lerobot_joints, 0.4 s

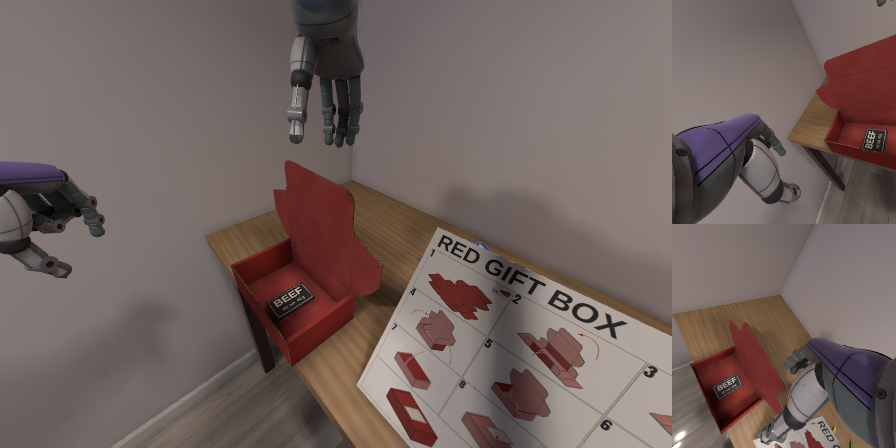R joints 159 2 -98 64 108 -97 77, 511 65 387, -28 9 -96, 91 -29 -29, 87, tips 15 -4 125, 21 98 125, 4 97 125, -13 98 122. L joints 80 110 -26 141 83 -68 55, 383 336 284, 14 2 -99, -97 -17 -14, 30, tips 15 -16 125, 15 -78 126, 6 -43 74, -10 -40 66. Torso joints 393. Base. Head 6 34. Camera 187 9 471, 82 8 -56, 10 -100 0
{"right_j1.pos": 158.5, "right_j2.pos": 2.0, "right_j3.pos": -98.5, "right_j4.pos": 64.2, "right_j5.pos": 108.3, "right_j6.pos": -97.3, "right_j7.pos": 77.2, "right_grip.pos": 90, "right_thumb_x.pos": 15.3, "right_thumb_y.pos": -3.9, "right_thumb_z.pos": 124.6, "right_index_x.pos": 20.7, "right_index_y.pos": 98.1, "right_index_z.pos": 125.5, "right_middle_x.pos": 4.4, "right_middle_y.pos": 97.5, "right_middle_z.pos": 125.3, "right_ring_x.pos": -12.5, "right_ring_y.pos": 98.1, "right_ring_z.pos": 121.8, "left_j1.pos": 80.1, "left_j2.pos": 110.0, "left_j3.pos": -25.7, "left_j4.pos": 140.6, "left_j5.pos": 83.3, "left_j6.pos": -67.9, "left_j7.pos": 54.9, "left_grip.pos": 31, "left_thumb_x.pos": 15.4, "left_thumb_y.pos": -15.8, "left_thumb_z.pos": 124.5, "left_index_x.pos": 15.1, "left_index_y.pos": -77.7, "left_index_z.pos": 125.5, "left_middle_x.pos": 6.0, "left_middle_y.pos": -43.2, "left_middle_z.pos": 74.0, "left_ring_x.pos": -10.0, "left_ring_y.pos": -39.8, "left_ring_z.pos": 65.9, "t1.pos": 393.2, "forward.pos": 0.0, "left.pos": 0.0, "turn_left.pos": 0.0, "pan.pos": 5.6, "tilt.pos": 34.4}

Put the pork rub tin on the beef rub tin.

{"right_j1.pos": 160.5, "right_j2.pos": 1.9, "right_j3.pos": -103.1, "right_j4.pos": 66.8, "right_j5.pos": 104.1, "right_j6.pos": -99.2, "right_j7.pos": 92.0, "right_grip.pos": 90, "right_thumb_x.pos": 15.1, "right_thumb_y.pos": -3.9, "right_thumb_z.pos": 124.5, "right_index_x.pos": 20.6, "right_index_y.pos": 97.3, "right_index_z.pos": 125.5, "right_middle_x.pos": 4.4, "right_middle_y.pos": 97.6, "right_middle_z.pos": 125.3, "right_ring_x.pos": -12.5, "right_ring_y.pos": 98.2, "right_ring_z.pos": 121.8, "left_j1.pos": 80.1, "left_j2.pos": 110.0, "left_j3.pos": -25.6, "left_j4.pos": 140.7, "left_j5.pos": 83.3, "left_j6.pos": -68.0, "left_j7.pos": 54.9, "left_grip.pos": 31, "left_thumb_x.pos": 15.2, "left_thumb_y.pos": -15.3, "left_thumb_z.pos": 124.4, "left_index_x.pos": 14.9, "left_index_y.pos": -77.8, "left_index_z.pos": 125.3, "left_middle_x.pos": 6.0, "left_middle_y.pos": -43.2, "left_middle_z.pos": 74.0, "left_ring_x.pos": -10.0, "left_ring_y.pos": -40.2, "left_ring_z.pos": 65.4, "t1.pos": 393.2, "forward.pos": 0.0, "left.pos": 0.1, "turn_left.pos": 0.0, "pan.pos": 5.6, "tilt.pos": 34.4}
